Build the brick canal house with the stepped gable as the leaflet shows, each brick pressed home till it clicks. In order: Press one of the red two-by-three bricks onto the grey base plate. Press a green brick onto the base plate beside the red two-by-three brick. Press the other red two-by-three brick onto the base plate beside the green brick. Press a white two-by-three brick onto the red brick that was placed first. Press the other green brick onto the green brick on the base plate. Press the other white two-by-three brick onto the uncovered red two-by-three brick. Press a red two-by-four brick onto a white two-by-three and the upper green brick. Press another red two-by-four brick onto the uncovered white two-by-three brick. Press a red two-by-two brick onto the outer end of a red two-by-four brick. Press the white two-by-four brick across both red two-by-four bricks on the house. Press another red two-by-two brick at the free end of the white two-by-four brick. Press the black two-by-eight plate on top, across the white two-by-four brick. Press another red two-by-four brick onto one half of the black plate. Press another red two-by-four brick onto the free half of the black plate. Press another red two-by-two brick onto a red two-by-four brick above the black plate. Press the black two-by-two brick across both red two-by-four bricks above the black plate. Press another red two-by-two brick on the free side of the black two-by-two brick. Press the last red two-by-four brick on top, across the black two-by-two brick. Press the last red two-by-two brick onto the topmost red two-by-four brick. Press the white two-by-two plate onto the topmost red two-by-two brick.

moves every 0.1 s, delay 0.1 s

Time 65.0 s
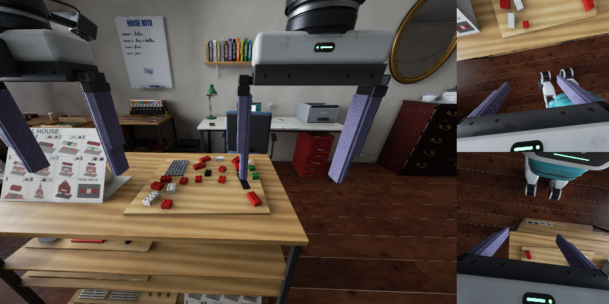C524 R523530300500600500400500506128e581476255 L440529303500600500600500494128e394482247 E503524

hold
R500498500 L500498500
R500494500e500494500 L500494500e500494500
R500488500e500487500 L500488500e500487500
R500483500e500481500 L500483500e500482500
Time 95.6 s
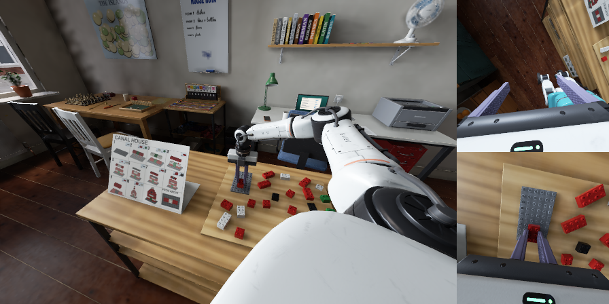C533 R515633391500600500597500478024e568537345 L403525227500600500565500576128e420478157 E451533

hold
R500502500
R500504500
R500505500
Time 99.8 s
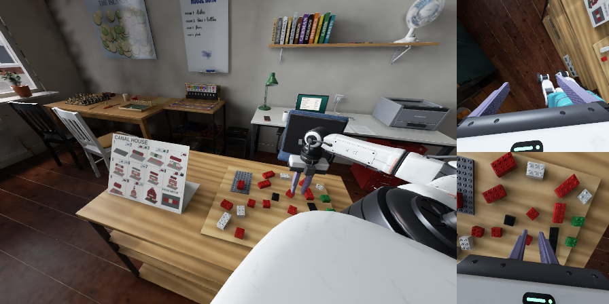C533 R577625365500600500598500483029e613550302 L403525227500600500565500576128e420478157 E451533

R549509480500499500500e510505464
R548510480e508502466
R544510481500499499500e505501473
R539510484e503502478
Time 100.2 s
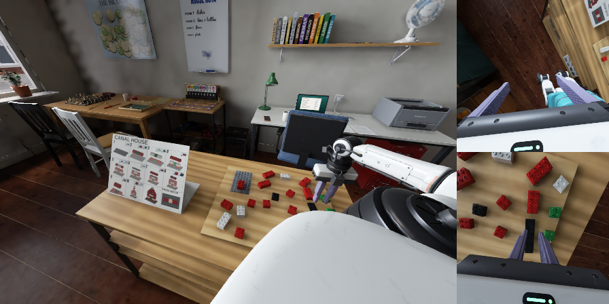C533 R601629356500600500599500484029e618551283 L403525227500600500565500576128e420478157 E451533

R531510487500499500500
R521509491500498500500
R511506496
hold
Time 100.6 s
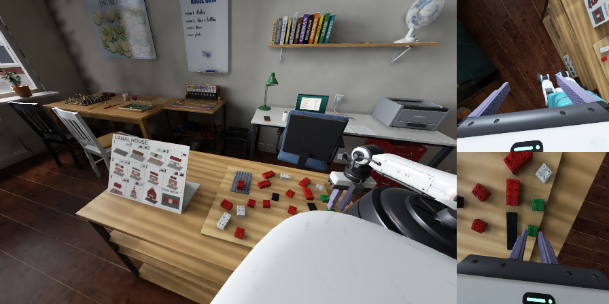C533 R611633352500600500599500486029e619552278 L403525227500600500565500576128e420478157 E451533

hold
R500500500
hold
R499501500500502500500
R496502501500504500500
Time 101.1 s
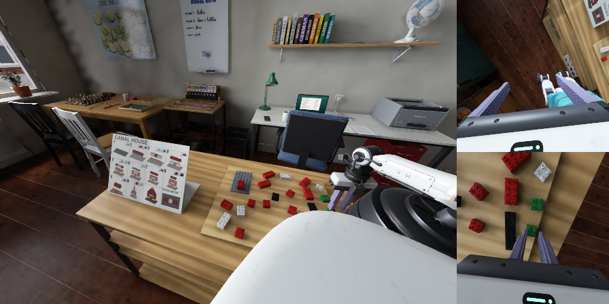C533 R611633351500600500599500486029e619552278 L403525227500600500565500576128e420478157 E451533

R495505502500504500500
R497508501
R500510500
R501511500
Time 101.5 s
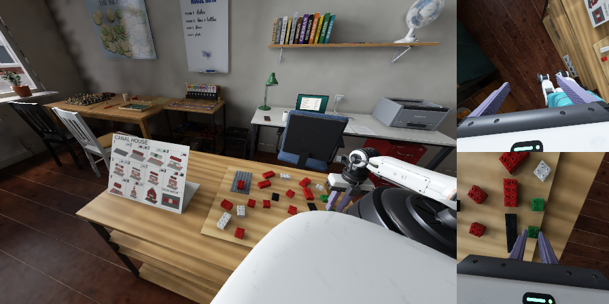C533 R609636352500600500598500481029e619553279 L403525227500600500565500576128e420478157 E451533

R500509500
hold
hold
R500502500500500500471
hold
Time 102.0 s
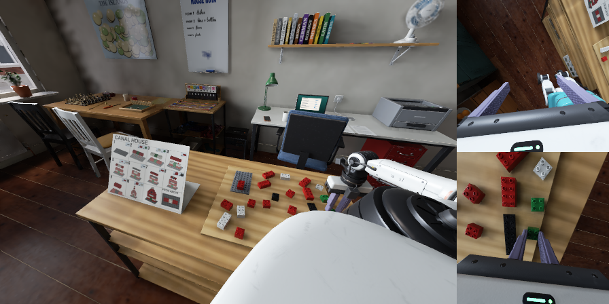C533 R610638352500600500598500482029e619553279 L403526227500600500565500576128e420478157 E451533

hold
hold
hold
hold
R494492503e500500501
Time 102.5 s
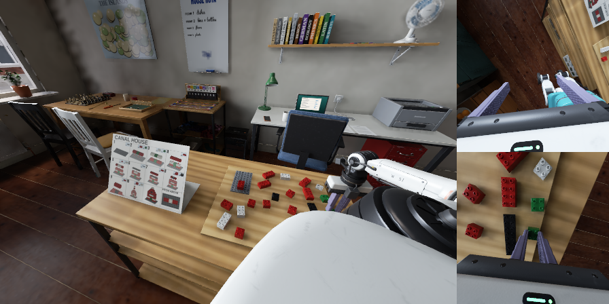C533 R610638352500600501598500482024e619553279 L403525227500600500565500576128e420478157 E451533

R486482508e500497506
R472478516500501500500e498497518
R460481521e496497528
R454485525e493498535
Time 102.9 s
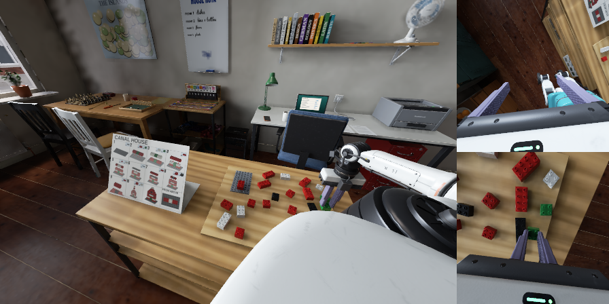C533 R601631357500600501598500481024e618552283 L403525227500600500565500576128e420478157 E451533

R453488525499501500500e490498539
R452490526e488497539
R452492526e485495540
R453492526e482491541
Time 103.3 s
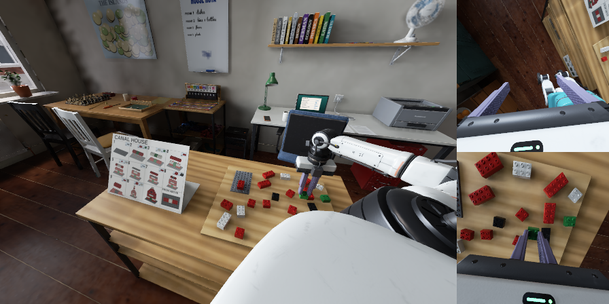C533 R577625369500600499598499480024e612550304 L403525227500600500565500576128e420478157 E451533

R453493526501501501500e480490539
R452494526e476491539
R452495526
R452496526
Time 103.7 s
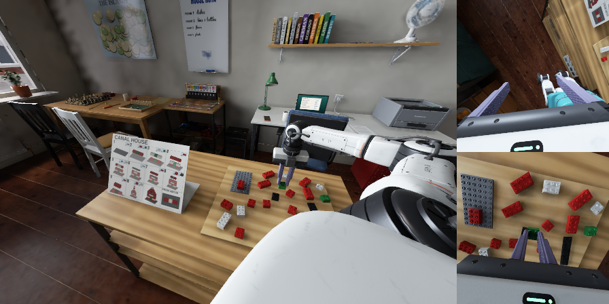C533 R559623379500600500598500479024e605547317 L403525227500600500565500576128e420478157 E451533

R453497526500501500500
R453498526
R452500526
R452503526
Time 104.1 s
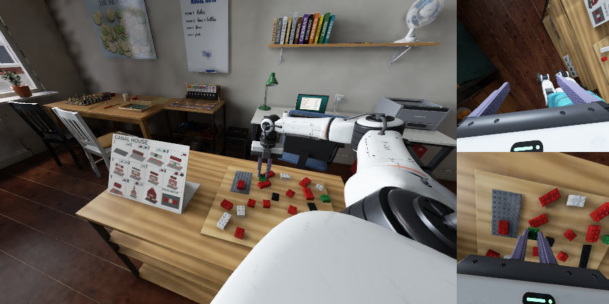C533 R538622391500600499597499478024e589539334 L403525227500600500565500576128e420478157 E451533

R454507525501501500500
R462514521e454494518
R473519515e465501512
R487520509e480506506
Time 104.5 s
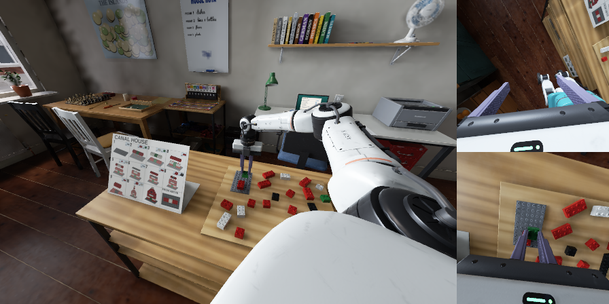C533 R520626400501600499597499477024e567535345 L403525227500600500565500576128e420478157 E451533

R497519503
R500512500
hold
hold
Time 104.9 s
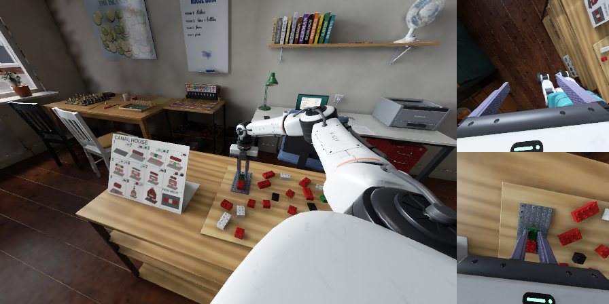C533 R518633401500600500597500477024e561537347 L403525227500600500565500576128e420478157 E451533

hold
R500501499
R500503498500501500500
R500504498
R500504498
